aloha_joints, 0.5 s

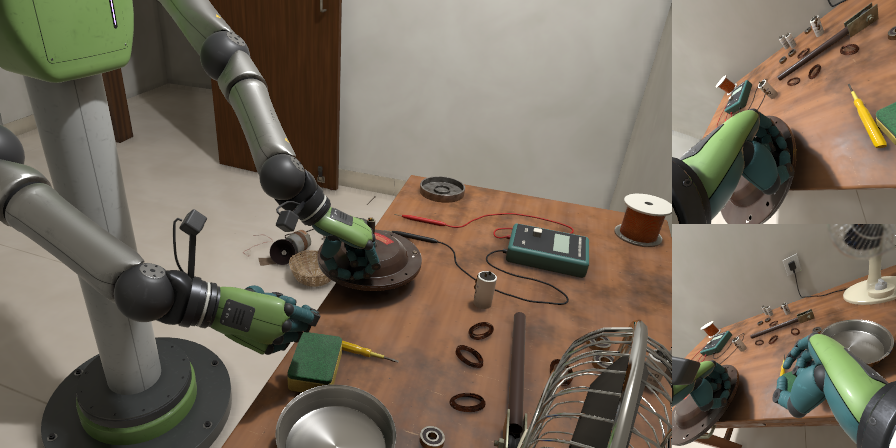R joints 45 17 -32 34 109 -40 -20, 731 -153 821, 8 86 -50, 100 -7 3, 5, tips 18 33 107, 18 61 108, 6 44 74, -10 40 66, -22 39 59. L joints 60 -12 -77 21 15 -58 86, 719 17 765, 8 4 -100, -87 -49 -9, 0, tips 17 -35 106, 19 -54 108, 7 -44 71, -10 -40 63, -21 -39 57. Camera 1103 -649 1318, -47 73 -50, 84 54 1
[1.045, -0.212, -1.349, 0.367, 0.268, -1.006, 1.501, 0.00, 0.017, -0.035, 0.106, 0.019, -0.054, 0.108, 0.007, -0.044, 0.071, -0.010, -0.040, 0.063, -0.021, -0.039, 0.057, 0.785, 0.302, -0.553, 0.591, 1.910, -0.700, -0.350, 0.05, 0.018, 0.033, 0.107, 0.018, 0.061, 0.108, 0.006, 0.044, 0.074, -0.010, 0.040, 0.066, -0.022, 0.039, 0.059]

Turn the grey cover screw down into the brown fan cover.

[1.039, 0.062, -1.450, 0.738, 0.472, -0.727, 1.046, 0.00, 0.019, -0.045, 0.101, 0.022, -0.043, 0.101, 0.007, -0.044, 0.066, -0.010, -0.040, 0.059, -0.021, -0.039, 0.054, 0.785, 0.302, -0.553, 0.591, 1.911, -0.701, -0.350, 0.05, 0.018, 0.032, 0.107, 0.018, 0.061, 0.108, 0.006, 0.044, 0.074, -0.010, 0.040, 0.066, -0.022, 0.039, 0.059]
